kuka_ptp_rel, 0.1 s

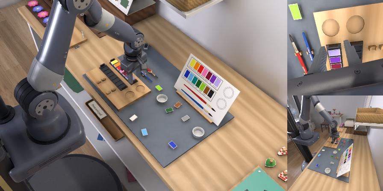R joints -4 39 98 1 42 83, 472 31 75, 1 1 -100, -98 -18 -1, 38. Torso joints 512. Base. Camera -35 -754 1056, 37 53 -76, 81 -59 -1

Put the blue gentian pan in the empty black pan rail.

PTP_REL {A1 3.91, A2 -0.71, A3 0.87, A4 0.05, A5 -0.37, A6 -10.27}
